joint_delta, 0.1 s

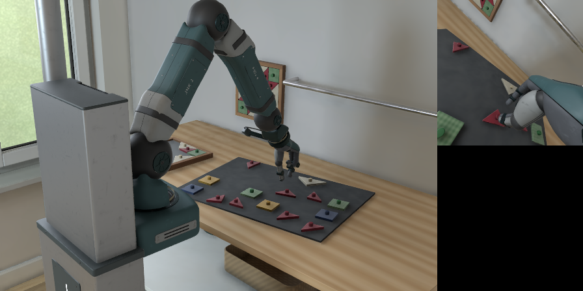R joints -3 28 120 -5 0, 582 47 70, -1 0 -100, 100 6 -1, 12, tips 15 27 125, 16 66 125, 6 44 74. Torso joints 572. Base. Camera -555 -965 710, 61 71 -34, 76 -65 0

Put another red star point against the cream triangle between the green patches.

R509506502488495499t500500500i499500500m500500500 B500500500
